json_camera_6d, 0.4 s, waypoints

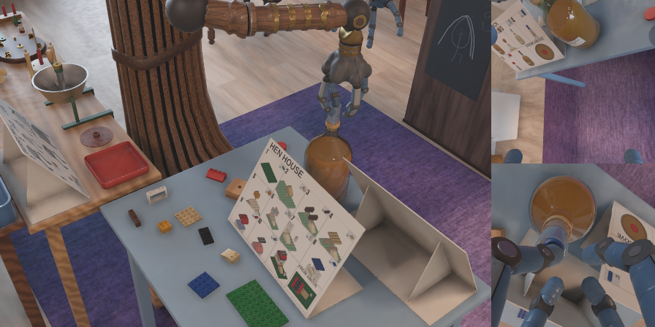R 271 -159 1575, -1 76 65, 37 61 -70, 36, tips 0 -28 179, 28 0 179, 0 27 179, -28 -1 179. L 410 -454 1878, -22 96 -18, -93 -15 34, 195, tips 0 110 179, 110 0 179, 0 -110 179, -110 0 179. Base. Camera 1257, 0 -76 -65
{"right": {"position": [0.271, -0.159, 1.575], "rotation": [0.929, -0.237, 0.285, 0.371, 0.606, -0.703], "gripper": 0.036, "thumb": [0.000, -0.028, 0.179], "index": [0.028, 0.000, 0.179], "middle": [0.000, 0.027, 0.179], "ring": [-0.028, -0.001, 0.179]}, "left": {"position": [0.410, -0.454, 1.878], "rotation": [-0.296, -0.242, -0.924, -0.930, -0.148, 0.337], "gripper": 0.195, "thumb": [0.000, 0.110, 0.179], "index": [0.110, 0.000, 0.179], "middle": [0.000, -0.110, 0.179], "ring": [-0.110, 0.000, 0.179]}, "base": [0.000, 0.000, 0.000]}

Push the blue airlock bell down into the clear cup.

{"right": {"position": [0.267, -0.162, 1.583], "rotation": [0.928, -0.238, 0.285, 0.371, 0.606, -0.703], "gripper": 0.040, "thumb": [0.000, -0.032, 0.180], "index": [0.028, 0.000, 0.178], "middle": [0.000, 0.027, 0.179], "ring": [-0.027, -0.001, 0.178]}, "left": {"position": [0.409, -0.454, 1.878], "rotation": [-0.296, -0.243, -0.924, -0.930, -0.148, 0.336], "gripper": 0.195, "thumb": [0.000, 0.110, 0.179], "index": [0.110, 0.000, 0.179], "middle": [0.000, -0.110, 0.179], "ring": [-0.110, 0.000, 0.179]}, "base": [0.000, 0.000, 0.000]}
